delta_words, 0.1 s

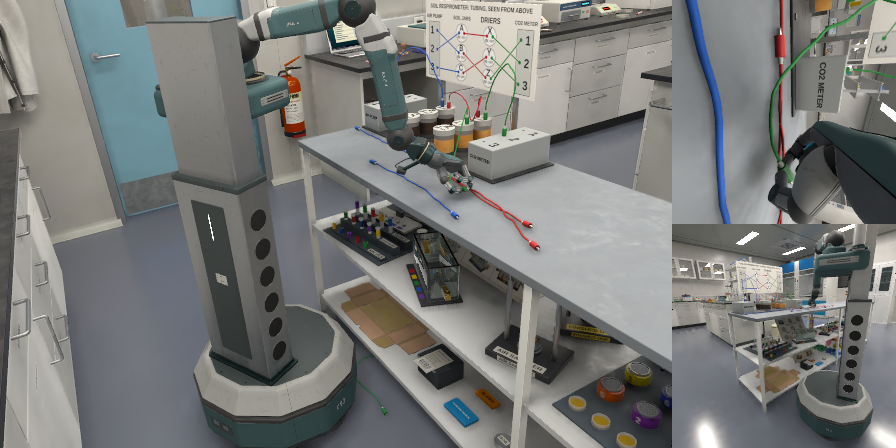R 308 619 1388, 36 69 -63, 87 -1 50, 1, tips 18 35 105, 19 58 108, 6 44 65. Base. Camera 1437, -4 44 90, 100 8 0

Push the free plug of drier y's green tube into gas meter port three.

R up 36 away 1 tipaway 4 cw 3 tipright 2t501514493i503485491m500500499 B500500500
